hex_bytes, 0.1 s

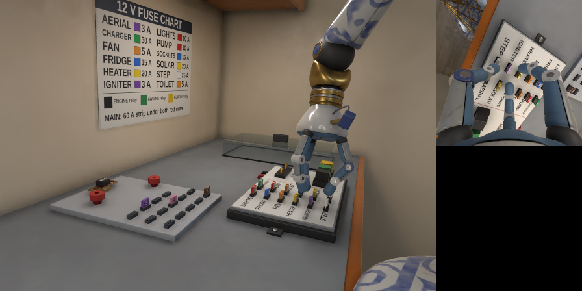R 185 190 571, -12 96 -25, -91 -1 41, 38, tips 0 -27 146, 23 13 147, -23 14 146. Base. Camera 254, 1 21 98, 100 -5 0

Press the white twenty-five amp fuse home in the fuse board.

858800829800800800BAF800800800800800800800800800800800800
